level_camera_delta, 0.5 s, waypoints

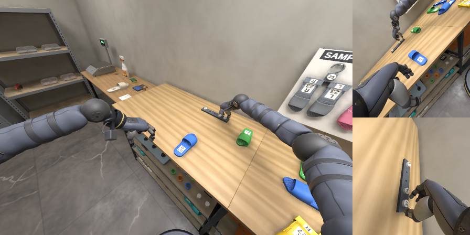R 336 503 620, 32 94 12, -35 0 94, 16, tips 15 25 124, 15 69 125, 6 43 74, -10 40 66, -21 39 59. L -145 408 327, 0 100 0, -86 0 -51, 61, tips 15 -9 124, 24 -84 125, 6 -85 125, -10 -40 66, -22 -39 60. Base. Head -1 40. Camera 542, 0 64 77, 100 0 0

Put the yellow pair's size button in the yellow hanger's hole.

R502514500500500500496t500505500i500495500m500500500r500500500l500500501 L500500500500499500499t500499500i501501500m500500500r500500500l500499500 B500500500 E502500
